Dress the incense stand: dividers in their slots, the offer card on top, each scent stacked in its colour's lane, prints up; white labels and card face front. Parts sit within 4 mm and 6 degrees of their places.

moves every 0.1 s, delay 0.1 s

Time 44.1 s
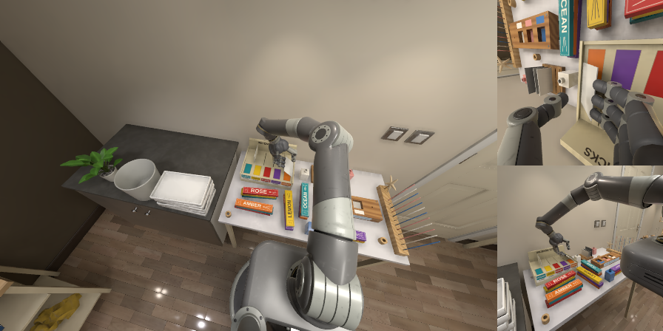C553 R562695412555583488419556518042t500466676i530531678m500531678r470531678e565589344

R509491498499500498500
R509492498499500498500i500501500
R506495499500500498500i500501500
R504497499
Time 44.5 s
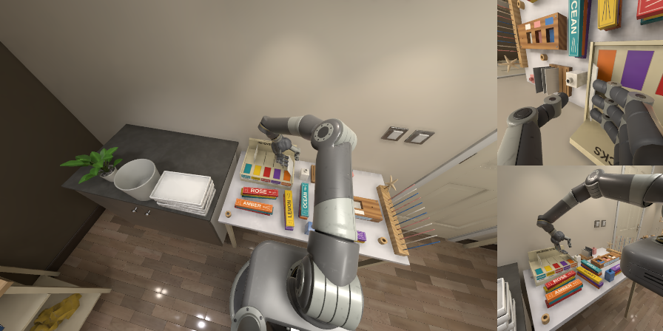C553 R565692411557581487421558517042t500466676i530531678m500532679r470531678e565587344

hold
hold
hold
R500499500499500499500
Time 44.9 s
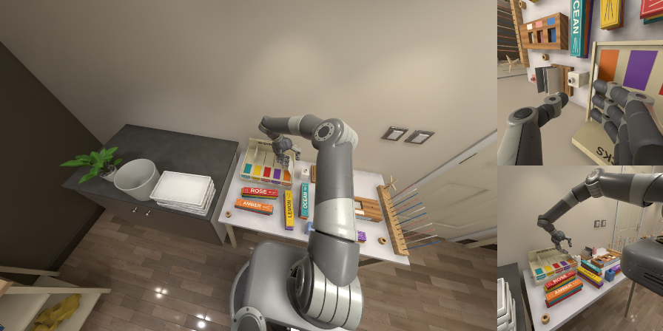C553 R566691411557581488421559517042t500466676i530531678m500532679r470532678e566586343

R501499500499500497500
R501498500499500494500
R501498500498500491500
R501498499498500490500
